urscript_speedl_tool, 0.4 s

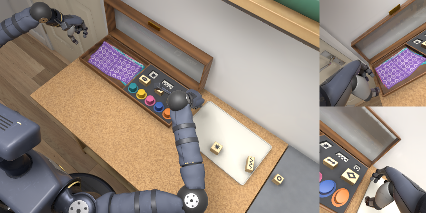R 132 985 575, 0 100 0, 63 0 78, 48, tips 15 15 124, 24 78 125, 6 79 125, -10 41 66, -21 39 60. L -326 913 874, 7 100 -5, -64 0 -77, 19, tips 15 -23 124, 15 -70 126, 6 -43 74, -10 -41 66, -21 -39 60. Base. Camera 1081, 2 86 51, 100 -2 0

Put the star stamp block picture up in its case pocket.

speedl(in_tool([-0.210, -0.045, 0.005, 0.01, 0.00, -0.03]), a=5) # right
rq_move(126) # right
set_thumb([0.000, 0.000, 0.000]) # right
set_index([0.000, 0.000, 0.000]) # right
set_middle([0.000, 0.000, 0.000]) # right
set_ring([0.000, 0.000, 0.000]) # right
set_little([0.000, 0.000, 0.000]) # right
speedl(in_tool([0.000, 0.000, 0.000, 0.00, 0.00, 0.00]), a=5) # left
rq_move(206) # left
set_thumb([0.000, 0.000, 0.000]) # left
set_index([0.000, 0.000, 0.000]) # left
set_middle([0.000, 0.000, 0.000]) # left
set_ring([0.000, 0.000, 0.000]) # left
set_little([0.000, 0.000, 0.000]) # left
set_base([0.000, 0.000, 0.000])
